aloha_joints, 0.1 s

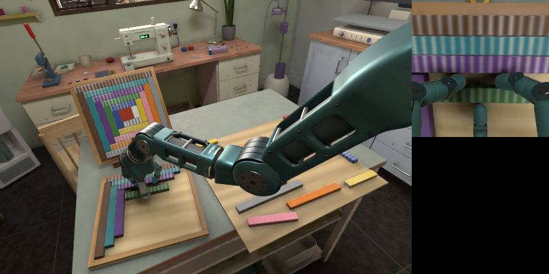R joints -22 27 67 5 -50 163, 584 198 40, 13 -6 -99, -82 -57 -8, 42, tips 0 -29 152, 25 15 153, -25 15 152. Torso joints 731. Base. Camera 73 330 583, 64 -48 -60, -64 -76 -7
[-0.389, 0.473, 1.175, 0.084, -0.868, 2.849, 0.28, 0.000, -0.029, 0.152, 0.025, 0.015, 0.153, -0.025, 0.015, 0.152, 0.731, 0.000, 0.000, 0.000]

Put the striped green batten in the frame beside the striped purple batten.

[-0.404, 0.454, 1.197, 0.022, -0.827, 2.868, 0.29, 0.000, -0.029, 0.152, 0.025, 0.014, 0.152, -0.025, 0.015, 0.152, 0.731, 0.000, 0.000, 0.000]
